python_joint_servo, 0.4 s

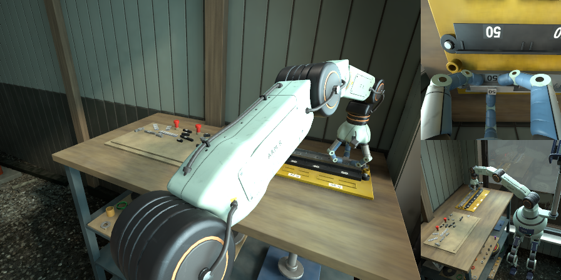R joints 109 65 42 12 73 -83, -255 -674 24, 0 -7 -100, 87 -50 3, 30, tips 0 -23 132, 19 11 132, -20 12 133. Torso joints 166. Base. Camera -182 171 414, 43 -81 -40, -88 -47 0
arm.servo_j([1.911, 1.130, 0.741, 0.213, 1.272, -1.445])
arm.gripper.move(0.030)
arm.move_thumb(0.000, -0.023, 0.132)
arm.move_index(0.019, 0.011, 0.132)
arm.move_middle(-0.020, 0.012, 0.133)
torso.move(0.166)
base.move(0.000, 0.000, 0.000)

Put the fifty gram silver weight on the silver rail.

arm.servo_j([1.908, 1.165, 0.611, 0.197, 1.370, -1.411])
arm.gripper.move(0.031)
arm.move_thumb(0.000, -0.023, 0.133)
arm.move_index(0.020, 0.011, 0.133)
